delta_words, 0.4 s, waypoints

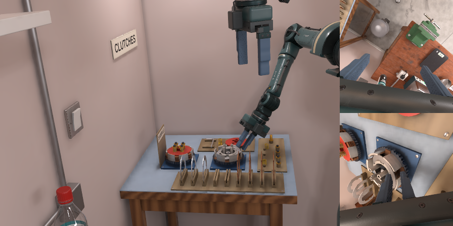R 228 666 1516, -59 79 -13, 77 61 18, 18. L 158 187 850, 0 100 0, 18 0 -98, 110. Base. Camera 724, -3 31 95, 100 9 0

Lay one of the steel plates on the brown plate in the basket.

R down 7 near 1 tipaway 0 L right 0
